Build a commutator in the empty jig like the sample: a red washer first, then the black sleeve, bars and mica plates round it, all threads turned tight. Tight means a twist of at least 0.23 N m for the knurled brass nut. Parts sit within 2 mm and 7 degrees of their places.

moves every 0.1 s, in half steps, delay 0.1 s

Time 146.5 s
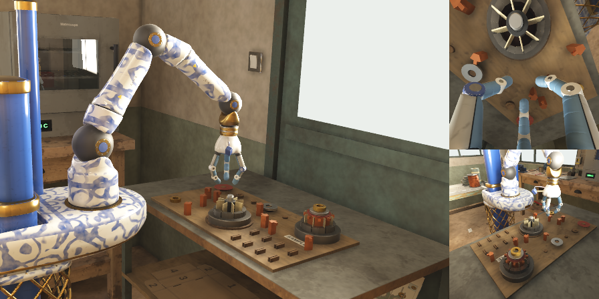C513 R505621651500600499413500548046t500469647i527516646m473516647e446511623

R477538564e500522543
R488534536
R494524515
R499510504
hold
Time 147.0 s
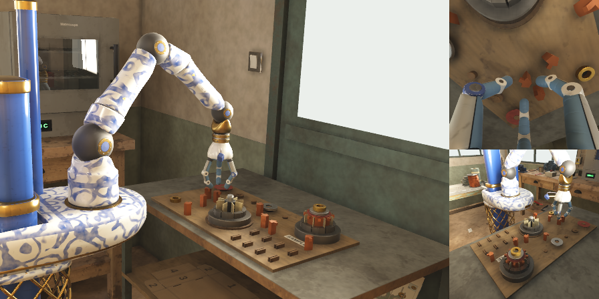C513 R500629663500600499412500548047t500469647i527516646m473516647e447515630

hold
hold
R500502500
R500508500t500505500i496498500m504497500
R500516500
R500522500t500505500i496498500m505497500
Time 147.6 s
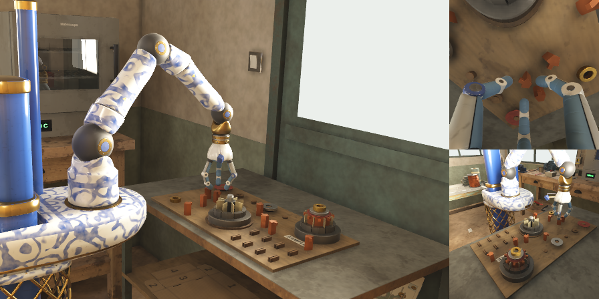C513 R501630663500600499412500548042t500471647i525515646m475515647e448515630

R500524500t500505500i496498500m505497500
R500518500t500505500i496498500m505498500
R500512500t500505500i496497500m505497500
Rt500505500i496497500m505497500
Rt500505500i496497500m505497500
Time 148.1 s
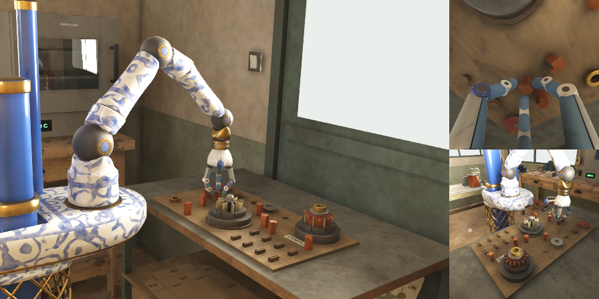C513 R501635663500600499412500548027t500479647i520512646m482511647e449517632

Rt500505500i496498500m505497500
Rt500505500i496498500m505497500
Rt500501500i499499500m502499499
Rt500505497i493495496m508495495
Rt500510494i486492492m514492491
